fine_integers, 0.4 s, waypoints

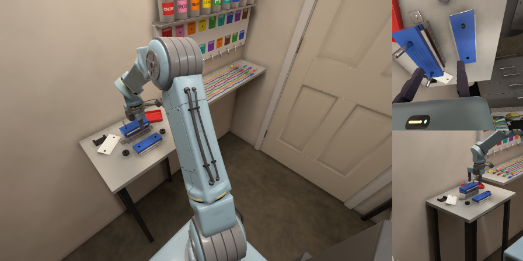R 572 -99 114, 0 0 -100, -100 0 0, 68. Base. Camera -2 128 635, 52 -50 -69, -70 -72 0
57213,-9852,11389,-22230,22193,34,6811,0,0,0

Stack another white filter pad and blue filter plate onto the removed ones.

62099,-9989,8967,-22232,22185,29,6811,10,2,-2
